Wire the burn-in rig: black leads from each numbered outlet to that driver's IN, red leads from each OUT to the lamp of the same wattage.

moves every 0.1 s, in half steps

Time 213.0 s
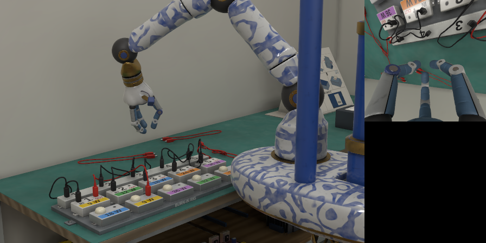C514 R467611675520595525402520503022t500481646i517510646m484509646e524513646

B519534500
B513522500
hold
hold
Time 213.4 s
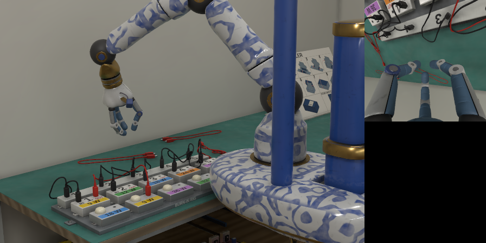C514 R455611672521595525402521503022t500481646i517510646m484509646e513513643

hold
hold
hold
hold
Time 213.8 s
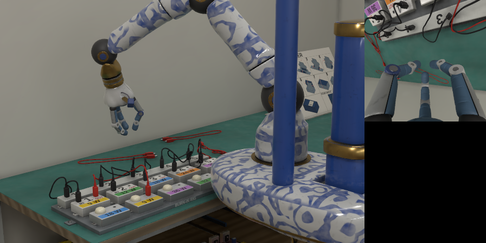C514 R456611672521595525402520503022t500481646i517510646m484509646e513513643

R497482505499494494500
R495472515501488486500
R494490540500482478500
R495518566500476471500
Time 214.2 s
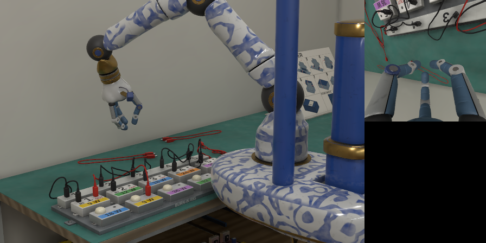C514 R455608676527592527405529495022t500481646i517510646m484509646e510516644

R497546587496474469500
R499564596496474469500
R501574598496476469500
R503576596496478469500
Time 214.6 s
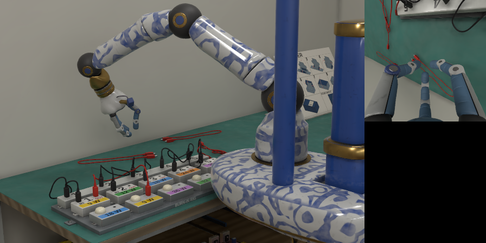C514 R455618693541586530415548479022t500481646i517510646m484509646e499533654

R509576589495480473500
R511570578495482476500
R514560562496484481500
R515552548497488483500
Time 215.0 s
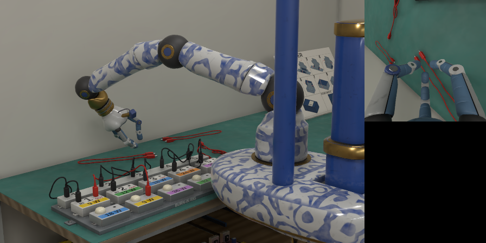C514 R457634712554577533431563465022t500481646i517510646m484509646e492554662

R516540532498492489500
R514526521499494494500
R510514510
R504506503
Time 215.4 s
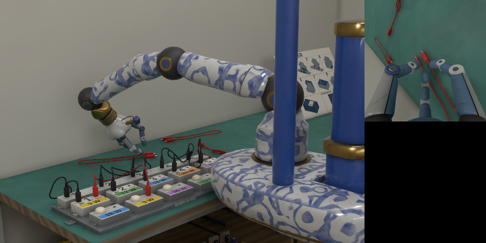C514 R460640718557574535437567461022t500481646i517510646m484509646e491561664

hold
hold
hold
R522506513500496502500
R540512524500492502500
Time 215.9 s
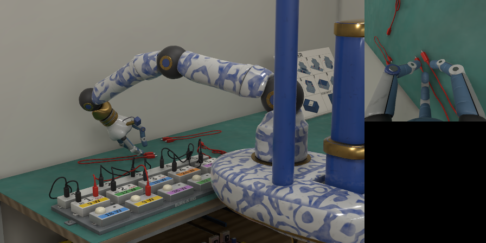C514 R461641718557574535437567460022t500481646i517510646m484509646e492559664

R539520520
R523528509
R510526502
R504518501
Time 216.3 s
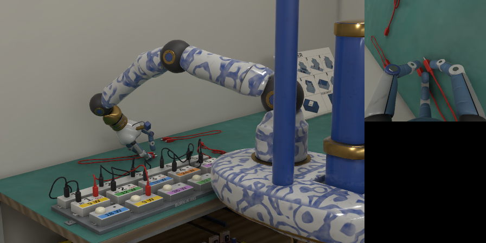C514 R467646721555575537438566459022t500481646i517510646m484509646e494557666

hold
Rm499501501
Rm499502501
Ri501503501m499503501
R502504500t500502500i499501501m502501501
R502506500t500505500i497500501m504500501
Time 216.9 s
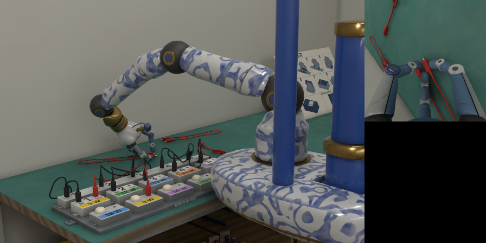C514 R467647721555575537438566459019t500482646i516507646m484507646e494557666

R502510502m504499501
Rt500505500i496500501m504499500
R502508500t500505500i500503501m500502501
Rt500505500
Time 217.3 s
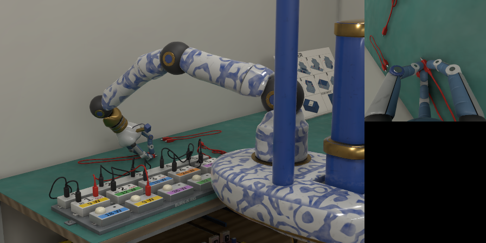C514 R467647721555575537438566459010t500488647i514504646m487504646e494558666

Rt500503500
Rt500506496i490498496m511497495
Rt500514491i480492489m520492488
Rt500519487i473488482m527488481
R500506500500500500500i475489483m525489483
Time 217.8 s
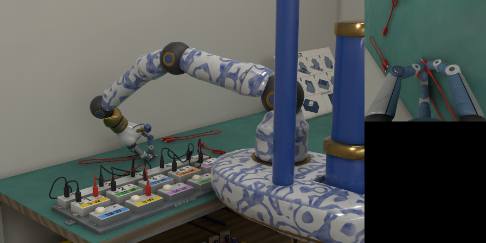C514 R467648722556575537438567459006t500491645i512503645m489503645e494558667

R500506500t500517490i475489483
Rt500515492
Rt500513493i474490482
hold
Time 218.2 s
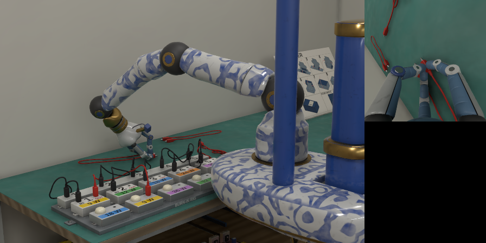C514 R467647722556574537438567459004t500493643i512503645m490502645e493558666

Ri473490482m525491483
hold
hold
R500506500
R500500500
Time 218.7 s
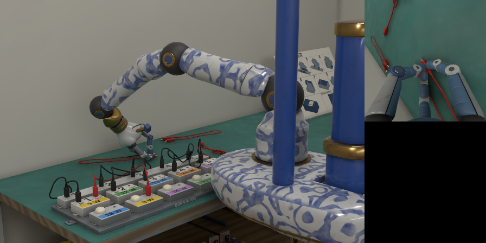C514 R467647722556574537438567459004t500493643i512503645m490502645e493558666

R500494500
R500484500t500511494i472490481m526492482
R500474498502500502500
R499462494507506507500
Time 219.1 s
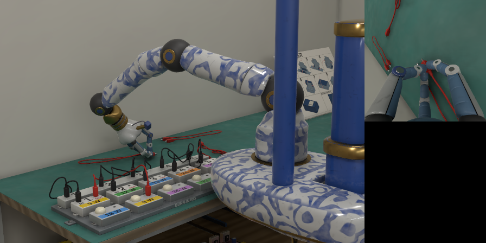C514 R467644721555575537438567459002t500495642i512503645m490503645e494555666

R499452485513514515500t500508496i471490480
R498444469522522525500m526491481
R496438448528528532500
R495438424533534539500i471491479m527491481
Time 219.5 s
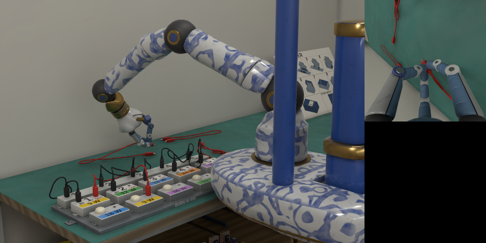C514 R467633715548578541422559479002t500495643i512503645m490503645e498539660

R493444405536538544500
R493452391533542547500
R492460388529542549500
R493466384527542550500t500507496i470491478m527492480
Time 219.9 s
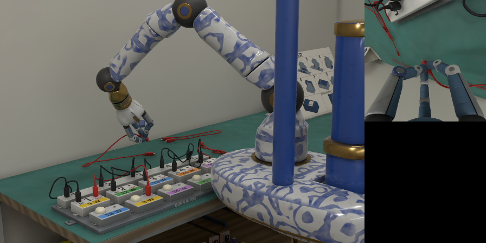C514 R465623693532581549405528516002t500496643i512503645m490503645e504521642

R491474382523540549500
R491480380520542551500e534460431
R491484380518542551500t501506497i471492480m528492480e531468435
R491490380516542552500
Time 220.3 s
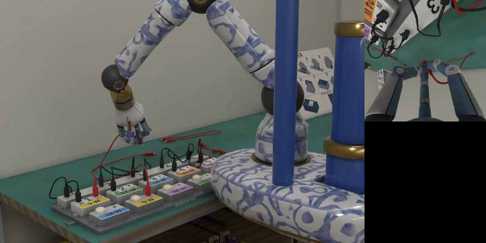C514 R463618668517582555411488545002t500496643i512503645m490503645e512511626

R491496380514542554500
R493502382511542557500i470492479
R492510386507542556500
R492518396504540554500t501505498
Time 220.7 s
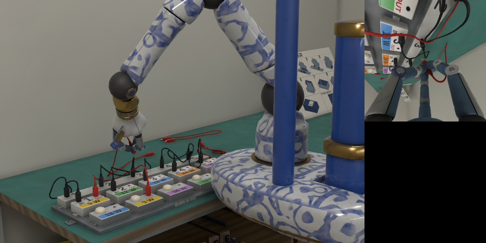C514 R462618643500581559441452565002t500495643i512503645m491503645e517509612

R493528411502536551500
R497536434501530545500
R497542453499526536500
R497538473499518524500t501504498i469492478
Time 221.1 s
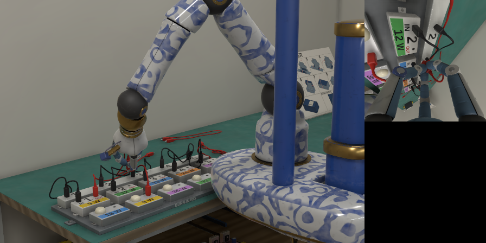C514 R460626628488578561476438575002t500495643i512503645m491503645e516512600

R500530488499508514500
R501518496499502506500
R500508500t500514491i474488482m524488483
hold
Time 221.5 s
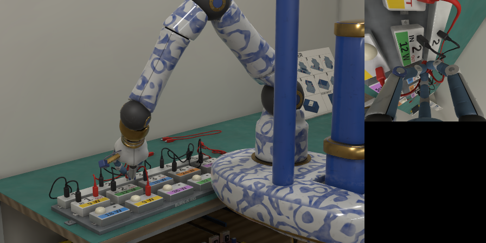C514 R460630626485578561482437576002t500496643i512503645m490503645e514514597

hold
hold
hold
hold
R502500502498500489500
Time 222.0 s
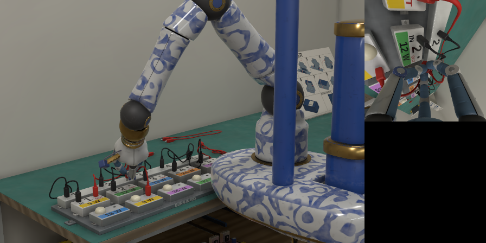C514 R460630627486578561482437576002t500497643i512503645m490502645e514514597

R502502502496500479500
R502510502497500483500
R500516502
R500516500
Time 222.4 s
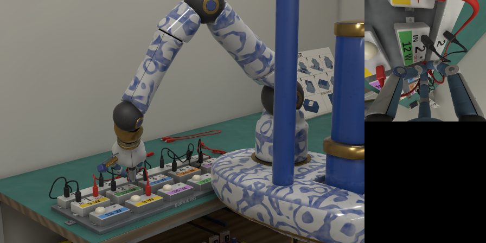C514 R461633627493579560476440576001t500497643i512503645m490502645e511516599

R500514500
R500510500
R500508500
R500506500
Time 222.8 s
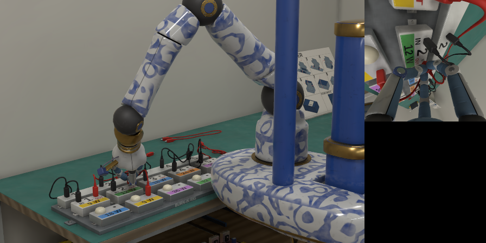C514 R461634627493579560476440576001t500497642i512504645m490502645e510517598

hold
hold
hold
hold
R500506502
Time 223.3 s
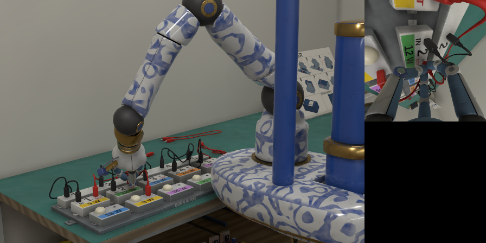C514 R460635627493579560476440576001t500497642i512504645m490502645e510518598

R500512502
R500514502
R500514502
R500514502
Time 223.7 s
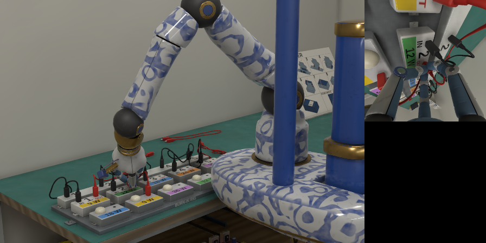C514 R460636627493579560476440576001t500498642i512505645m490502645e509519598

hold
R502506502
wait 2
R500502502t500508495i477488485m523491485
R500498500t500498500i487494493m512497493
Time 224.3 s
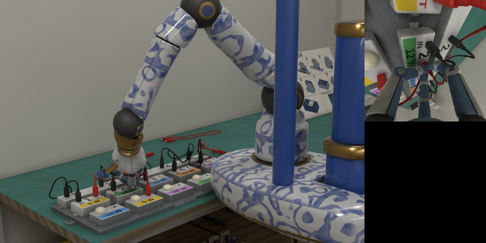C514 R460636627493579560476440576001t500498642i512505645m490502645e509519597

R501490496t500487504i500502500m499505500
R502480490t500483505i505505501m494507501
R504466482t500484504i505506500m493509501
R502456480501498496500t500492502i505506501m494507502
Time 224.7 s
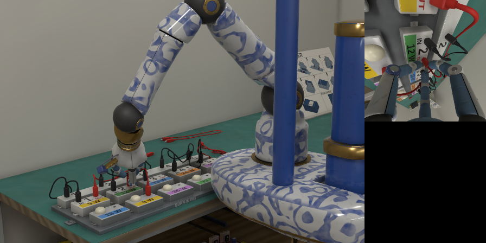C514 R461632625493580560476440576018t500482646i515508646m485508646e511516598

R496444489501486484500i502502501m497503501
R487436502502472470500t500501500m500500501
R474440529502454451500t500501500i499499500m501499500
R460452557500442437500
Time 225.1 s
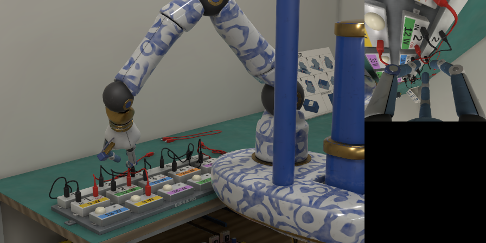C514 R457619627499580560442451565024t500480647i517510647m483510647e514512604

R449466582500436431500
R445478591496434430500
R447486593493436433500
R450490588492440437500
